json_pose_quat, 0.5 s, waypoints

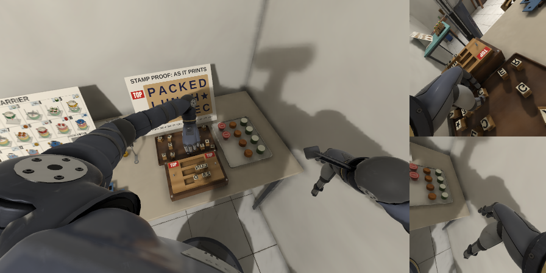R 458 -146 260, 0 0 -100, 100 0 0, 96, tips 15 -12 123, 21 106 124, 4 106 125, -13 107 122, -28 104 102. L 463 321 39, 0 0 -100, 82 57 0, 11, tips 15 -28 124, 15 -66 125, 6 -44 74, -10 -40 66, -22 -39 59. Base. Head 29 52. Camera 116 37 709, 53 30 -79, 49 -87 0
{"right": {"position": [0.458, -0.146, 0.260], "rotation": [0.000, -0.707, -0.707, 0.000], "gripper": 0.096, "thumb": [0.015, -0.012, 0.123], "index": [0.021, 0.106, 0.124], "middle": [0.004, 0.106, 0.125], "ring": [-0.013, 0.107, 0.122], "little": [-0.028, 0.104, 0.102]}, "left": {"position": [0.463, 0.321, 0.039], "rotation": [0.000, -0.466, -0.885, 0.001], "gripper": 0.011, "thumb": [0.015, -0.028, 0.124], "index": [0.015, -0.066, 0.125], "middle": [0.006, -0.044, 0.074], "ring": [-0.010, -0.040, 0.066], "little": [-0.022, -0.039, 0.059]}, "base": [0.000, 0.000, 0.000], "head": [0.513, 0.912]}

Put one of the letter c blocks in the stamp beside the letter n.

{"right": {"position": [0.458, -0.146, 0.261]}, "left": {"position": [0.464, 0.321, 0.031], "rotation": [-0.001, -0.466, -0.885, 0.000], "gripper": 0.008, "thumb": [0.015, -0.032, 0.124], "index": [0.015, -0.061, 0.125], "middle": [0.006, -0.044, 0.073], "little": [-0.021, -0.039, 0.059]}}
